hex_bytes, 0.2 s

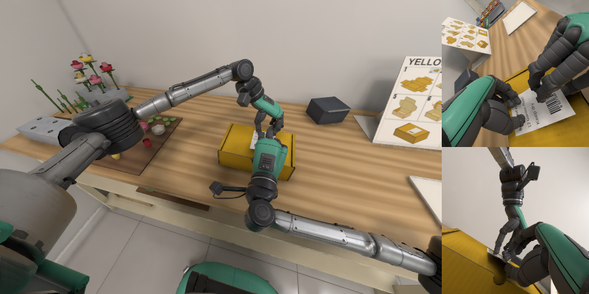R 119 327 317, 27 53 81, 17 -85 50, 26, tips 15 24 123, 24 65 126, 6 64 125, -10 40 65, -21 39 58. L 143 342 390, -1 100 2, -99 -1 16, 20, tips 15 -30 125, 21 -64 125, 4 -65 125, -13 -65 122, -28 -67 109. Base. Camera 1274, -3 72 69, 100 4 0

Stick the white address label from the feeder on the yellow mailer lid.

7FE8077F9800800800C027FC8238078008008008008008008008008007FB7FB810800800800800800800BB5800800800800800800800800800800800800800800800800800800
